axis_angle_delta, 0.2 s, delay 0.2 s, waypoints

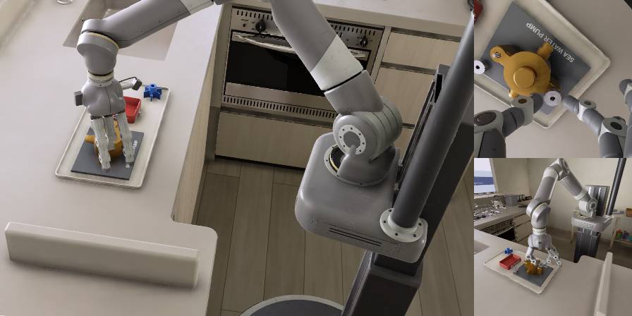R 674 40 99, 0 0 -100, -72 69 0, 27, tips 0 -26 175, 30 100 174, 0 24 177, -30 100 174. Camera 110 1155 1150, 15 -74 -66, -95 -29 11

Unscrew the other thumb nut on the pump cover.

position: 0.1 -0.1 0.1; rotation: 0.00 -0.01 -1.00 25.8; gripper: 3.0; thumb: 0.0 -0.1 0.1; index: 0.0 1.7 -1.1; middle: 0.0 -0.1 0.0; ring: 0.0 1.7 -1.1
